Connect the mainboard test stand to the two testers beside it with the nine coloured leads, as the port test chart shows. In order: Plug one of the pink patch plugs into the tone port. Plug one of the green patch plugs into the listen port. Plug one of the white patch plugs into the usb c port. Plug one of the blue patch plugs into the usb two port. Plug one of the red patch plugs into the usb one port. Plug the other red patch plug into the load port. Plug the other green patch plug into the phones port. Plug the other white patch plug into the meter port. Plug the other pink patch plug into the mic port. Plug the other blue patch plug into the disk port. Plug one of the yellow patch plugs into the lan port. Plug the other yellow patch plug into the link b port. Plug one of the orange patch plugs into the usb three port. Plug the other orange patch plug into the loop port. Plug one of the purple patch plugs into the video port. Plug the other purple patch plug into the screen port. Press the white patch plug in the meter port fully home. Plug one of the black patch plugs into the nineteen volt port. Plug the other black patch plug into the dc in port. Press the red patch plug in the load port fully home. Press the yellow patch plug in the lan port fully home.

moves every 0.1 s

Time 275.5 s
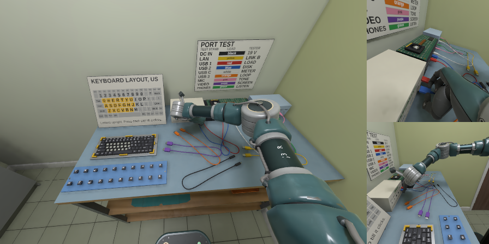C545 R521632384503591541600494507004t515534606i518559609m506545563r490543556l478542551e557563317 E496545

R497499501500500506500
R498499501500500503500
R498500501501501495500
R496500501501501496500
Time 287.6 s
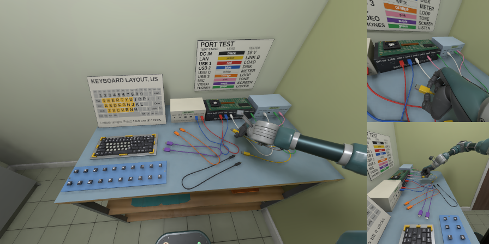C545 R569625354471591529571500570004t517533607i518558609m506545563r490543556l478542550e620556265 E496545

R469499521500533500500
R469500521499533500500e459499565
R469499521499533500500
R472502522499530500500
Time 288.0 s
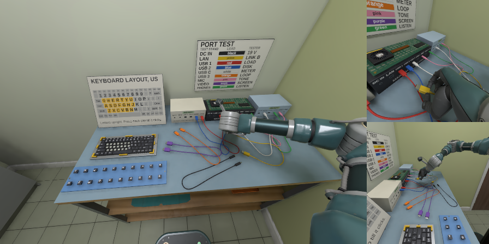C545 R559625362485591538593500537004t516533607i519558609m506545563r490543556l478542550e603556291 E496545

R476508525500523500500
R485512526500515500500
R492512523t504518489i504483488
R498509515t504519488i504481487
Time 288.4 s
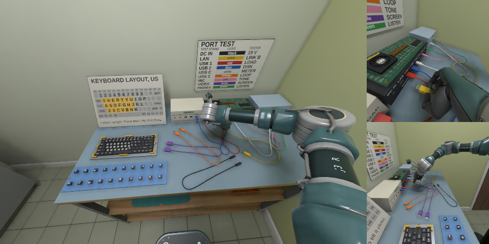C545 R551629373497591541600500508004t516533607i518558609m506545563r490543556l478542550e589560304 E496545

R499504506t504518489i504483488
Rt503514492i503486491m500500499
Rt502510495i502490494r500501499
Rr500500499
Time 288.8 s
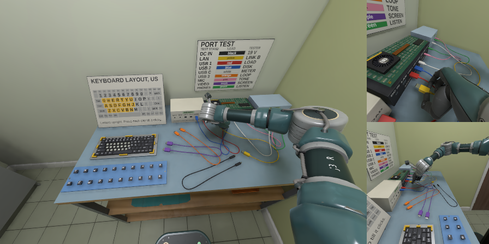C545 R551630375497591541600500508004t518533607i518558609m506545562r490543556l478542550e587560305 E496545

hold
hold
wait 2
R500499499
hold
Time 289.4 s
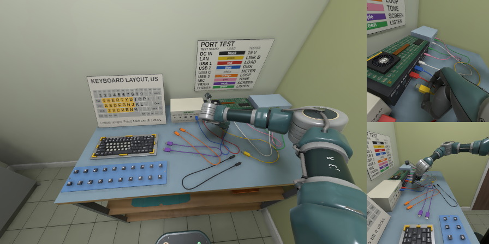C545 R551630375497591541600500508004t518533607i518558608m506545562r490543555l478542550e588560305 E496545

hold
hold
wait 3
R500500507499498499500
R500501515499497498500
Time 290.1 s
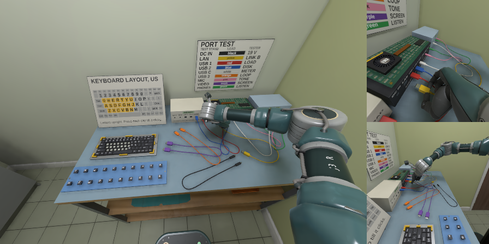C545 R551630378497592540599499510004t518533607i518558608m506545562r490543555l478542550e587560305 E496545

R500503518500497498500
R498505515
R499503508
R499501502
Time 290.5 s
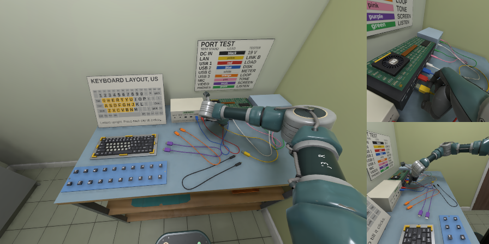C545 R551632383497592540599498512004t518533607i518558608m506545562r490543555l478542550e584561307 E496545

hold
hold
R499499499
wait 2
R498499501
R498500504500501500500
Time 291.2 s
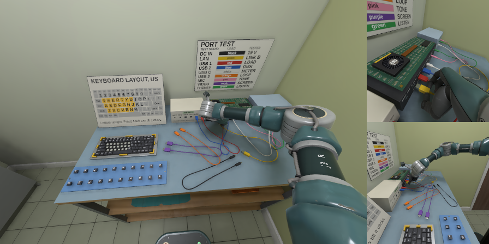C545 R551632383497592540599498512004t518533607i518558608m506545562r490543555l478542550e583561307 E496545

R498500504
R498500504
R499499503
R499499502
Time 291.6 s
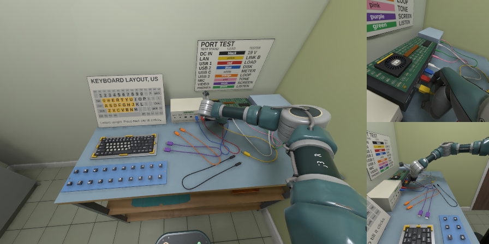C545 R551632385497592540599498511004t518533607i518558608m506545562r490543555l478542550e582562308 E496545

R499498502t500512494i502489494m500500501
Rt501514492i503487492
Rt501516491i503485491
Rt502518490i504483490
Rt502520488i504482488
Rt502522487i504480487
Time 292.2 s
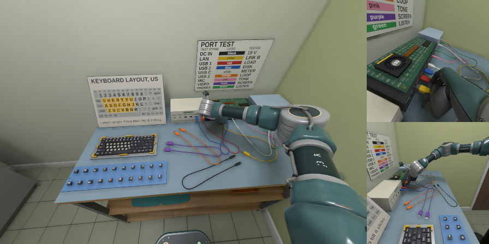C545 R551632386498592540599498511004t518533607i518558609m506545563r490543555l478542550e581562309 E496545

Rt503522486i505480486
R499499503501501501500t503523485i505479485
R498499504501502501500
R498499505500503502500
R498498506500503502500
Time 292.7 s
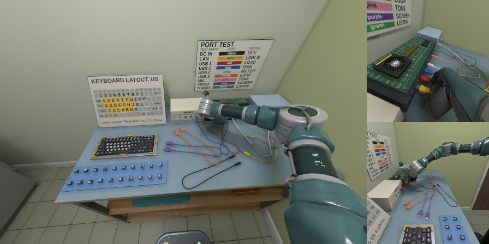C545 R551632386498592540600499507004t517533607i518558609m506545563r490543555l478542550e581562309 E496545

R499498507500502504500
R499498507500501505500
R499499507501500499500
R498499508501500493500
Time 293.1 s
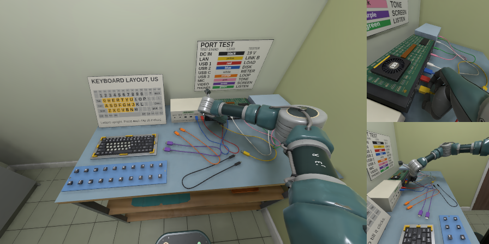C545 R551632387496592540600502504004t517533607i518558609m506545563r490543555l478542550e580563310 E496545

R498499508501499498500
R498499509500499507500
R499500505500499503500
R498499505501500494500
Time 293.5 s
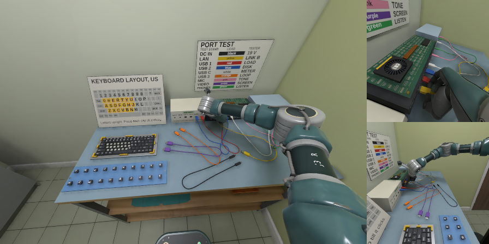C545 R551632388496592540600502504003t515533607i518558609m506545563r490543555l478542550e579563310 E496545

R497499505501500498500
R497499505500500507500
R498499505500500503500
R497499505500500494500
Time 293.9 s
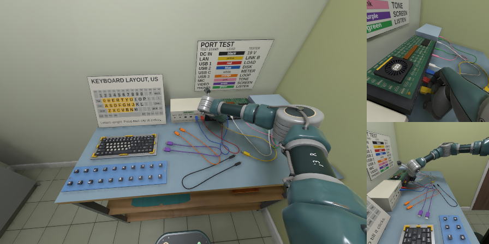C545 R551632389497592540600502503003t514534607i518559609m506545563r490543555l478542550e578563310 E496545

R496499506501500496500
R497499506501500502500
R498499504500499504500
hold
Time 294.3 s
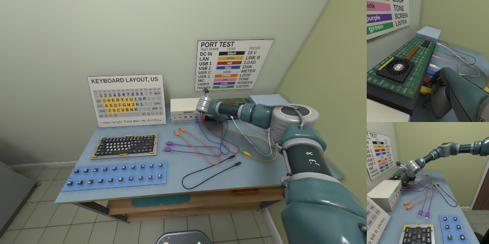C545 R551632389499592540600500503003t514534606i518559609m506545563r490543555l478542550e577563311 E496545

hold
R497499503501500501500
hold
R498499502500498501500
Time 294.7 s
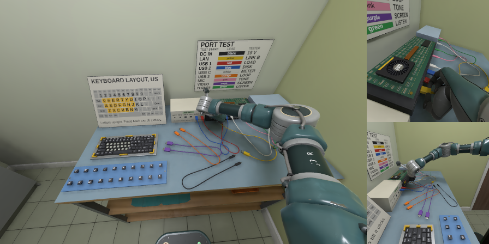C545 R550632390498591540600501503003t514534606i518559609m506545563r490543555l478542550e577563311 E496545

R499499500500496500500
R500500499500495500500
R501500498500495500500
R500500498
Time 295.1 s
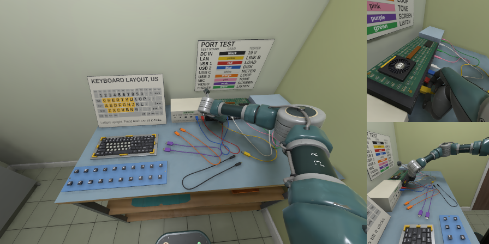C545 R551632389496592540600500509003t515534607i518559609m506545563r490543555l478542550e580562309 E496545

hold
hold
R499499499t503512494i503487493
R498499499t499500500i500499500
Rt499499500i499501500
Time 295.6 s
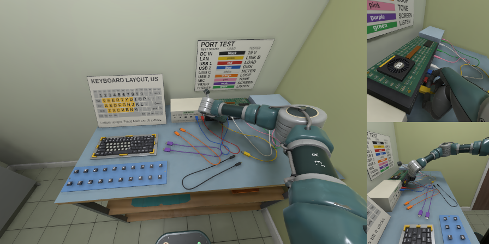C545 R551632388496592540600500509003t517533607i522558610m506545563r490543555l478542550e580562309 E496545

R497497501t499498500i497502500
R499490498t500497500i499502500
R500482495t500497500i499503500
R501479490t501497499i499506498m500499504r500498504l500498503
